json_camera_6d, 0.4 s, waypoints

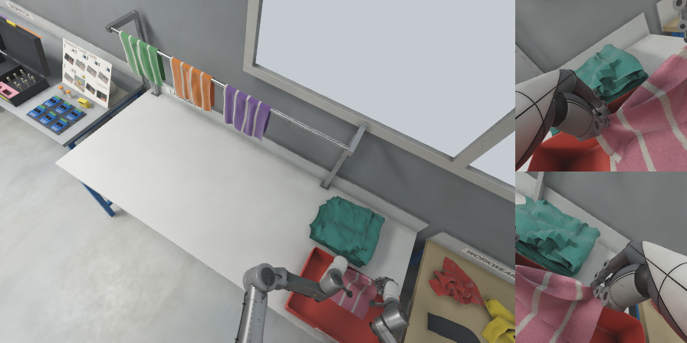R 563 536 1307, -8 30 95, 52 -81 29, 0, tips 19 53 131, 27 62 136, 5 59 134, -11 55 131. L 407 474 1383, 11 39 91, -52 81 -28, 0, tips 19 -50 132, 26 -63 137, 6 -60 135, -12 -53 131. Base. Camera 1461, 11 -53 -84
{"right": {"position": [0.563, 0.536, 1.307], "rotation": [-0.854, -0.512, 0.093, 0.515, -0.805, 0.293], "gripper": 0.000, "thumb": [0.019, 0.053, 0.131], "index": [0.027, 0.062, 0.136], "middle": [0.005, 0.059, 0.134], "ring": [-0.011, 0.055, 0.131]}, "left": {"position": [0.407, 0.474, 1.383], "rotation": [0.847, 0.443, -0.294, -0.520, 0.806, -0.283], "gripper": 0.000, "thumb": [0.019, -0.050, 0.132], "index": [0.026, -0.063, 0.137], "middle": [0.006, -0.060, 0.135], "ring": [-0.012, -0.053, 0.131]}, "base": [0.000, 0.000, 0.000]}

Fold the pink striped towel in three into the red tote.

{"right": {"position": [0.539, 0.581, 1.322], "rotation": [-0.854, -0.513, 0.087, 0.518, -0.819, 0.247], "gripper": 0.000, "thumb": [0.023, 0.082, 0.113], "index": [0.021, 0.035, 0.123], "middle": [0.005, 0.050, 0.129], "ring": [-0.011, 0.056, 0.131]}, "left": {"position": [0.392, 0.499, 1.392], "rotation": [0.846, 0.448, -0.290, -0.519, 0.817, -0.251], "gripper": 0.000, "thumb": [0.023, -0.083, 0.112], "index": [0.020, -0.035, 0.124], "middle": [0.005, -0.047, 0.129], "ring": [-0.012, -0.053, 0.131]}, "base": [0.000, 0.000, 0.000]}
